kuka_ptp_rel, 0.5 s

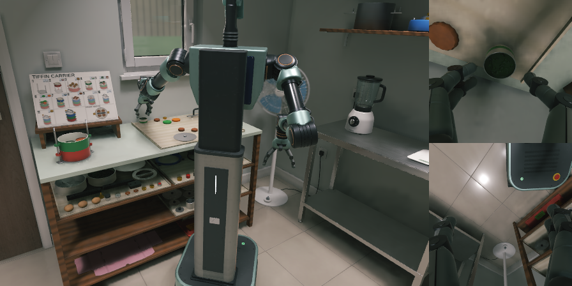R joints -50 17 139 11 -87 -77, 162 -267 794, 0 0 -100, 0 100 0, 126, tips 0 -75 146, 12 74 147, -12 74 147. L joints 36 42 48 26 -83 -51, 528 655 872, 9 19 -98, -91 41 0, 68, tips 0 43 145, 12 -42 147, -12 -42 147. Torso joints 742. Base. Camera -1259 -206 1465, 91 18 -38, 21 -98 3

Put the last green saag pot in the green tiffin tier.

L: PTP_REL {A1 0.54, A2 -1.56, A3 -4.44, A4 -1.46, A5 4.18, A6 -0.95}
L: GRIP(68.2)
